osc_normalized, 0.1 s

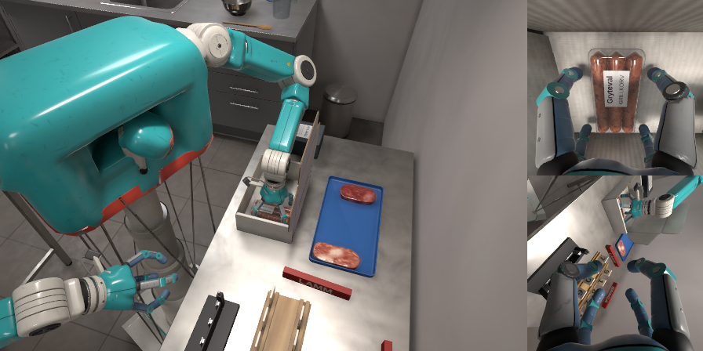R 288 -120 270, 15 81 -57, 78 26 57, 50, tips 0 -32 123, 31 0 123, 0 31 123, -31 0 123. L 234 299 28, -1 -1 -100, -93 36 1, 113, tips 0 63 123, 63 0 123, 0 -63 123, -64 0 123. Base. Camera 652 -234 915, -45 52 -73, 76 65 0

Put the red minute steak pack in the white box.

[0.000, 0.000, 0.000, 0.000, 0.000, 0.000, 0.21, 0.000, 0.000, 0.000, 0.000, 0.000, 0.000, 0.000, 0.000, 0.000, 0.000, 0.000, 0.000, -0.010, 0.005, 0.093, -0.074, -0.033, 0.000, -0.80, 0.000, 0.000, 0.000, 0.000, 0.000, 0.000, 0.000, 0.000, 0.000, 0.000, 0.000, 0.000, 0.000, 0.000, 0.000]
